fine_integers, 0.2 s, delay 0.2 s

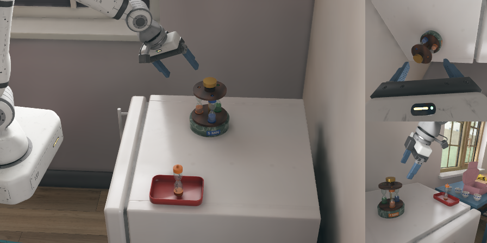R 539 241 226, 47 23 -85, -88 14 -45, 90. Camera 843 -1229 1174, -16 78 -60, 98 19 -2
53910,24134,22576,-17640,19148,-2056,8976

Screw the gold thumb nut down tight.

done
